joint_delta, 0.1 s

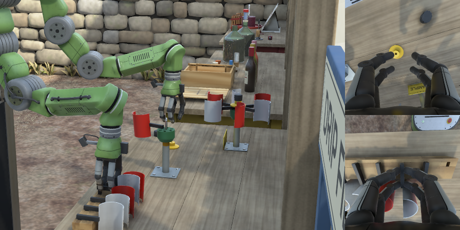R joints 16 -7 34 73 132 127 28, 449 -315 73, -5 -3 -100, -1 100 -3, 3, tips 18 -10 146, 18 9 146, -18 9 146, -18 -10 146. L joints 13 8 20 78 130 135 9, 511 293 111, 0 0 -100, 31 95 0, 37, tips 19 27 147, 18 -26 147, -18 -26 147, -18 26 146. Torso joints 824. Base. Camera 929 -1780 718, -19 94 -27, 98 20 1

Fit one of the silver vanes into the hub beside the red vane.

R499480560508444584443497t500515493i500481491m500481491r500519491 L500500500500500500500501t500500500i500500500m500499500r500500500 B500500500
